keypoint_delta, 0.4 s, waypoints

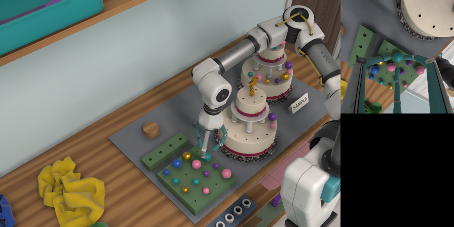R 84 1053 857, -7 100 -1, 67 4 -74, 41, tips 0 -27 200, 23 13 200, -23 13 199. Camera 1158, -3 71 70, 100 4 0

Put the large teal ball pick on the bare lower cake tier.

R500532501t500500500i500500500m500500500
